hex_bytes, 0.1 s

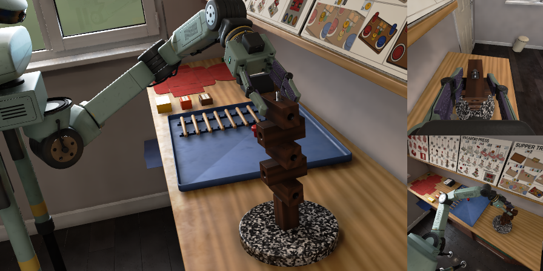R 97 276 759, 28 56 -78, -94 0 -34, 50. Base. Camera 564, -5 39 92, 99 13 0

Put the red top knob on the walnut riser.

7D88067337D57E9827954800800800
